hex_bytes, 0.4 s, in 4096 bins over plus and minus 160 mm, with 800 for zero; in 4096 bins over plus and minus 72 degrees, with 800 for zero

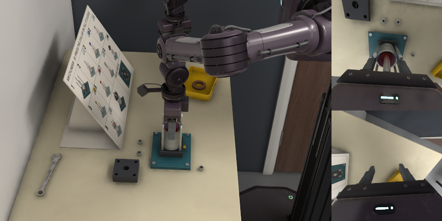R 46 1061 1589, 0 100 0, 92 0 38, 70. L 36 1045 1146, 0 100 0, 4 0 100, 57. Base. Camera 1995, 1 65 76, 100 -2 0

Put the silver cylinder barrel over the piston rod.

8008008008008008005C57F77FD8118047FE800456800800800
